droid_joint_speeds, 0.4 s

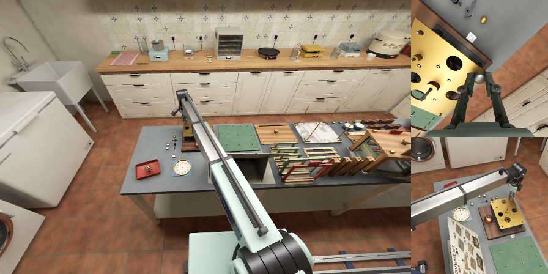R joints -18 86 233 233 0 -86 65, 930 282 110, 0 0 -100, 74 68 0, 23. Torso joints 711. Base. Head -2 48. Camera 34 166 900, 67 -3 -74, -4 -100 0

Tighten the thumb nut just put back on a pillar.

[0.00, 0.00, 0.000, 0.000, 0.00, 0.00, 2.24, 1.00, 0.000, 0.000, 0.000, 0.000, 0.00, 0.00]
